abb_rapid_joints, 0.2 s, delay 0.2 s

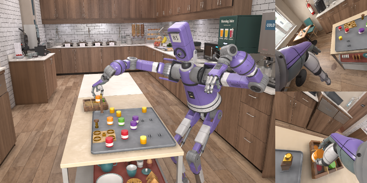R joints 142 61 -113 85 63 -81 85, 596 -454 121, -1 0 -100, 52 -86 -1, 33, tips 15 22 124, 24 70 125, 6 71 125, -11 43 56. L joints 148 93 -69 118 94 -97 26, 388 392 300, 0 0 -100, -100 0 0, 96, tips 15 12 123, 21 -106 124, 4 -106 125, -13 -107 122. Torso joints 325. Base. Camera 1498 1055 632, -63 -73 -27, -75 66 -2
T_ROB_R: MoveAbsJ [142.4,60.9,-112.6,84.8,63.1,-80.8,85.1], vmax, fine, tool0;
T_ROB_R: g_MoveTo 33.4;
T_ROB_R: Set_thumb [15.2,22.2,124.2];
T_ROB_R: Set_index [24.3,70.3,125.5];
T_ROB_R: Set_middle [5.9,70.8,125.0];
T_ROB_R: Set_ring [-10.7,43.0,55.8];
T_ROB_L: MoveAbsJ [147.8,92.8,-69.5,118.3,94.4,-96.8,25.9], vmax, fine, tool0;
T_ROB_L: g_MoveTo 96.0;
T_ROB_L: Set_thumb [15.0,12.0,123.1];
T_ROB_L: Set_index [21.1,-105.7,124.2];
T_ROB_L: Set_middle [4.0,-106.2,125.3];
T_ROB_L: Set_ring [-12.5,-106.9,121.5];
Set_torso [324.5];
Set_base [0.0,0.0,0.0];

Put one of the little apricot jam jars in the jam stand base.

T_ROB_R: MoveAbsJ [137.3,53.1,-112.7,59.6,67.3,-72.3,75.2], vmax, fine, tool0;
T_ROB_R: g_MoveTo 18.8;
T_ROB_R: Set_thumb [16.3,41.4,119.6];
T_ROB_R: Set_index [22.7,61.2,123.6];
T_ROB_R: Set_middle [6.3,61.7,122.3];
T_ROB_R: Set_ring [-10.7,43.1,55.7];
Set_base [0.0,0.1,0.0];
